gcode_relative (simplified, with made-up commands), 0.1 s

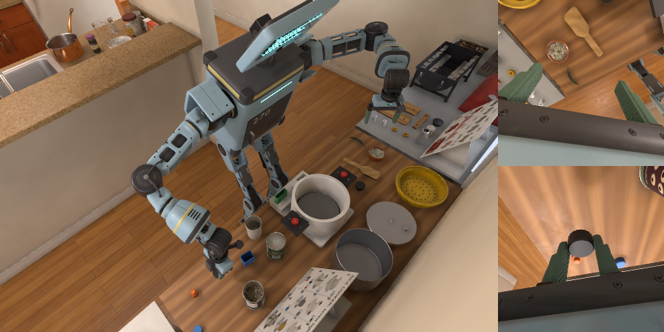R 380 -563 102, 0 -22 -97, 100 1 0, 35. L 439 322 310, 0 -1 -100, -71 -71 0, 105. Base. Camera 782 -665 1209, -49 37 -79, 67 74 -7

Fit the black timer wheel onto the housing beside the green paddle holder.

T1 G91 G1 X-3.9 Y22.4 Z5.7 A0.5 B0.0 C2.7 S0.0
